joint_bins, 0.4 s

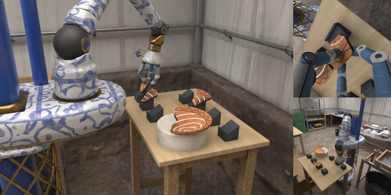R joints -50 48 -16 92 23 56 18, 398 305 91, -24 -4 -97, 97 6 -25, 19, tips 0 -11 145, 18 11 146, -19 10 147. Torso joints 574. Base. Camera 23 -925 529, 27 89 -37, 96 -29 -1

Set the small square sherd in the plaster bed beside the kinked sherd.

130 113 125 132 127 142 135 6 128 130 127 128 126 128 129 129 128 128 128 128 128
